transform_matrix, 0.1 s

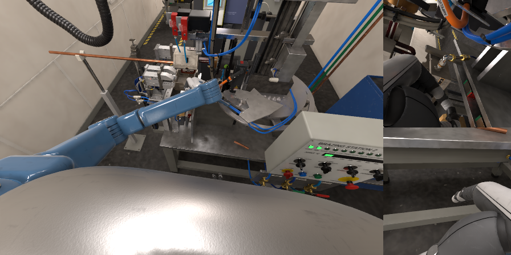R 376 -45 525, 15 40 -91, 86 -51 -8, 136, tips 86 -28 159, 33 175 164, 6 212 151, -14 54 83, -30 53 77. L 735 103 980, 10 43 -90, -99 -7 -14, 9, tips 22 -45 176, 22 -87 178, 10 -64 89, -14 -61 79, -31 -59 72. Camera 127 10 1601, 56 9 -82, 15 -99 0
right matrix: 0.495 0.857 0.146 0.376 0.764 -0.509 0.397 -0.045 0.415 -0.085 -0.906 0.525; gripper: 0.136; thumb: 0.086 -0.028 0.159; index: 0.033 0.175 0.164; middle: 0.006 0.212 0.151; ring: -0.014 0.054 0.083; little: -0.030 0.053 0.077
left matrix: 0.127 -0.987 0.096 0.735 -0.898 -0.073 0.435 0.103 -0.422 -0.142 -0.895 0.980; gripper: 0.009; thumb: 0.022 -0.045 0.176; index: 0.022 -0.087 0.178; middle: 0.010 -0.064 0.089; ring: -0.014 -0.061 0.079; little: -0.031 -0.059 0.072

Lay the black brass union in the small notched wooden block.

right matrix: 0.495 0.857 0.146 0.376 0.764 -0.509 0.396 -0.045 0.414 -0.084 -0.907 0.525; index: 0.033 0.176 0.163; middle: 0.006 0.213 0.150; ring: -0.014 0.053 0.083
left matrix: 0.264 -0.958 0.110 0.717 -0.903 -0.206 0.376 0.105 -0.338 -0.199 -0.920 0.991; gripper: 0.000; thumb: 0.024 -0.062 0.172; index: 0.025 -0.070 0.173; ring: -0.015 -0.061 0.079; little: -0.031 -0.059 0.073
